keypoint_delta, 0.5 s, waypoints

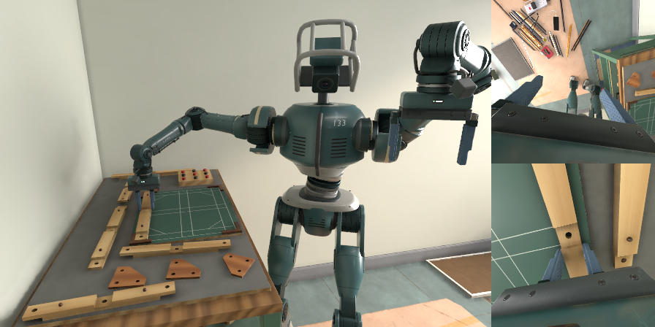R -385 491 1120, -1 100 -1, -98 -2 -22, 35. L 348 163 597, 0 100 0, -95 0 30, 110. Base. Camera 529, 0 28 96, 100 1 0

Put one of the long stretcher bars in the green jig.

R499502500517500503484499495 L499500500 B500500500
